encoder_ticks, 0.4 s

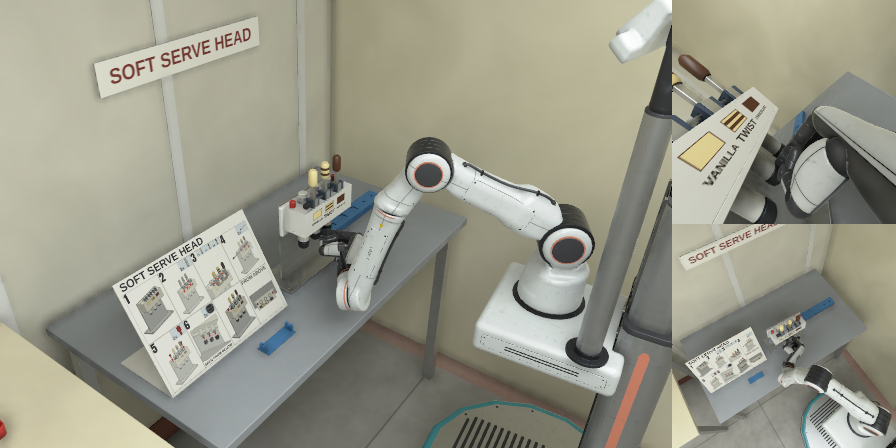R joints -22 58 105 107 -99 101, 714 -21 127, 96 -27 -9, -27 -96 0, 0, tips 30 63 114, 24 72 178, 9 62 106, -14 57 94, -31 55 85. Torso joints 528. Base. Camera -68 1296 1128, 41 -74 -53, -87 -50 1
1800,2707,3246,3262,927,3194,0,30,63,114,24,72,178,9,62,106,-14,57,94,-31,55,85,528,0,0,2048

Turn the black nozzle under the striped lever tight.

1786,2694,3284,3273,917,3221,0,30,63,114,24,67,177,9,61,105,-14,58,94,-32,55,86,528,0,0,2049
